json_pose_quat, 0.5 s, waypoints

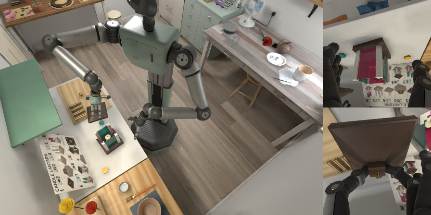R 421 -250 1039, 25 -17 -95, 70 71 6, 23, tips 0 -21 144, 23 80 145, 0 19 146, -23 77 145. L 403 47 967, 35 -36 -86, 76 65 4, 126, tips 0 76 145, 23 -74 147, 0 -74 147, -23 -74 147. Base. Camera 819 434 2105, -49 -21 -84, -44 90 3
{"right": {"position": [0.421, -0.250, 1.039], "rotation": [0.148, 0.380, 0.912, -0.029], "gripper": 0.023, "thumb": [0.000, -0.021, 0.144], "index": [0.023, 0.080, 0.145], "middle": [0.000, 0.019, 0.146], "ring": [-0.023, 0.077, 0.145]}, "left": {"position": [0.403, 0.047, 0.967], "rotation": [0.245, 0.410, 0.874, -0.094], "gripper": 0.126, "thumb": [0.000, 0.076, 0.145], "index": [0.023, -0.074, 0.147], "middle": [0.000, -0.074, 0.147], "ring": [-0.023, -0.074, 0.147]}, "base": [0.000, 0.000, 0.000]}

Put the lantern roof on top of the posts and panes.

{"right": {"position": [0.502, -0.133, 1.045], "rotation": [0.179, 0.223, 0.958, -0.038], "gripper": 0.008, "thumb": [0.000, 0.003, 0.133], "middle": [0.000, -0.018, 0.126]}, "left": {"position": [0.403, 0.047, 0.969], "rotation": [0.246, 0.410, 0.873, -0.093]}}
